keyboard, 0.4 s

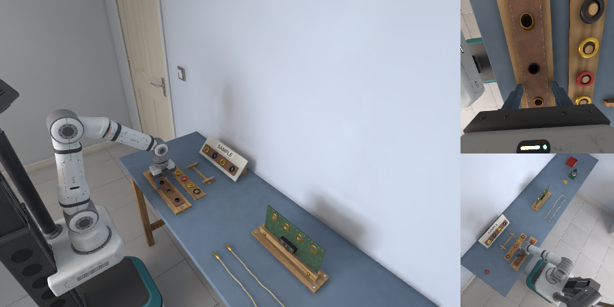R -308 845 959, 1 100 2, 80 -2 60, 59. Base. Camera 883, 1 56 83, 100 -2 0

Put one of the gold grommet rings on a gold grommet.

> d4 r16 w17 i6 e12 j1 x9
